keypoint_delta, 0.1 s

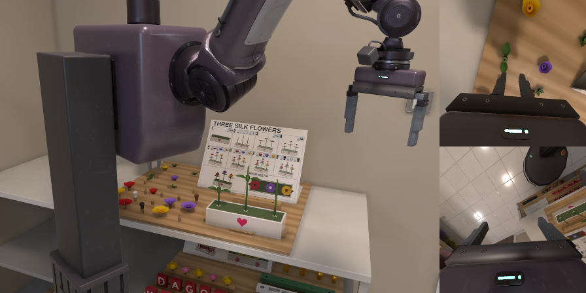R 312 164 661, 0 100 0, -70 0 71, 110. L -269 546 1456, 0 100 -1, 100 0 -2, 27. Base. Camera 622, 1 29 96, 100 -3 0

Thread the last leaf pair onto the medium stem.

R500500500 L484509519499501498499501504 B500500500
